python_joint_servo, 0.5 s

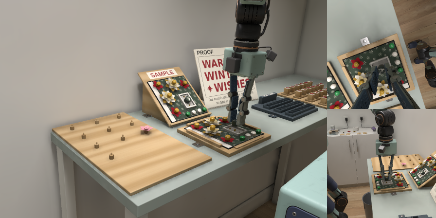R joints 19 43 -24 102 25 40 43, 430 -301 62, 0 0 -100, -99 17 0, 19. Torso joints 372. Base. Camera 1 422 363, 66 -67 -34, -70 -71 4
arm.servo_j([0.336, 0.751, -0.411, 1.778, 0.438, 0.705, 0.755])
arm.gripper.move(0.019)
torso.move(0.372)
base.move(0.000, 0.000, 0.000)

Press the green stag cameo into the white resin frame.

arm.servo_j([0.337, 0.766, -0.411, 1.779, 0.456, 0.689, 0.778])
arm.gripper.move(0.009)
